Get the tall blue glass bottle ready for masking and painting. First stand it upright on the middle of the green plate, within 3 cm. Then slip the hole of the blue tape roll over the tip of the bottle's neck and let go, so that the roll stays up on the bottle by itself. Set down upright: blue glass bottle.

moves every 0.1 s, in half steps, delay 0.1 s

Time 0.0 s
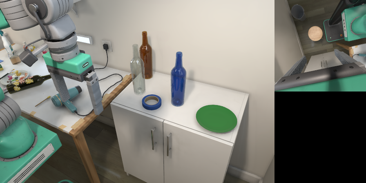C537 R455591365500600500414500551110e369543395

hold
R503506510498502496500
R511514524496506488500
R521524543496508480500
R530534561497512472500
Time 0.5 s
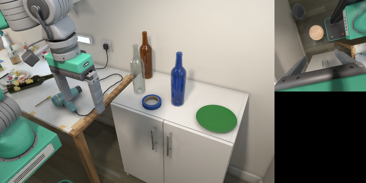C537 R457593370507600498416507554110e365543397

R540546571498514467500
R547552579501514463500
R552556584505514463500
R556558583508514464500
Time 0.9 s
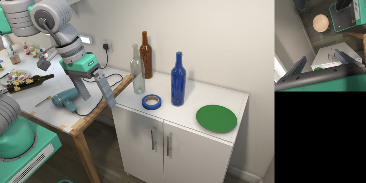C537 R466603385529596496426525562110e353544399

R560560583513512466500
R560560583516510466500
R560560583517508468500
R560560583518508470500
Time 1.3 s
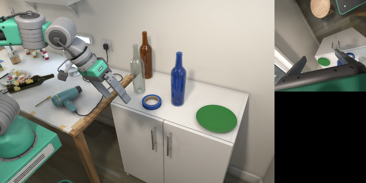C537 R476614399547588500436534569110e351544398

R560558583519506472500
R560560586522506473500
R557560585523504476500
R557560585524504478500
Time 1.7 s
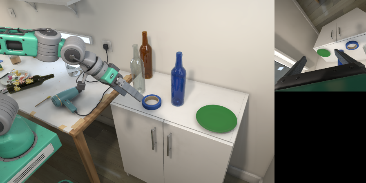C537 R489627418564576510447534578110e359544397

R555558586523502479500
R554558589524502481500
R554556592524500481500
R554556592525500482500
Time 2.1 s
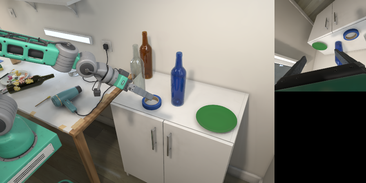C537 R498637433572567518452529583110e369545399

R549556592524498485500
R546556591524498485500
R547556593525498487500
R546556594525498487500
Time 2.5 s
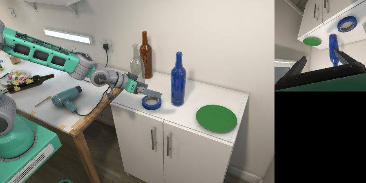C537 R509649453578555529455518587110e389552408

R544556595526498489500
R540556592524496489500
R534548584522496490500
R528544573519496492500
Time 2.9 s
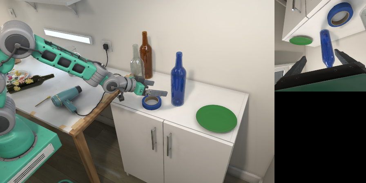C537 R516660472581544539454507589110e403562417

R524536562515498494500
R520528550512498496500
R513518534507498496500
hold
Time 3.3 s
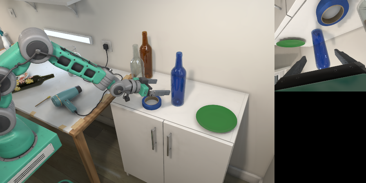C537 R520666482582538543453501588110e410570423

R502502504502500499500
hold
hold
R514506504
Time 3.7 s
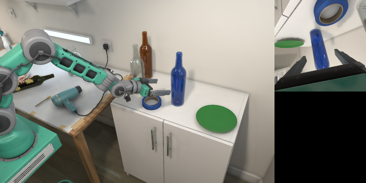C537 R520666482582538544453500588110e410571423

R530510509
R550516517
R561516524
R567516528500502500500
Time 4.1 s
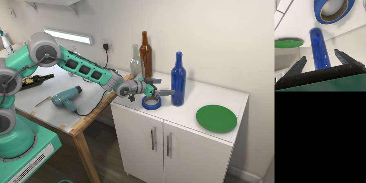C537 R529669486582538544453500588110e416577426

R567512528
R562506526
R553502524
R539500518
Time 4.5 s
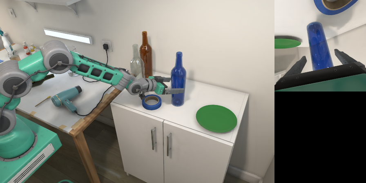C537 R541671491582538543454500589110e422586429

R525500514500500500460
R513500507500500500460
R506500503500500500460
hold
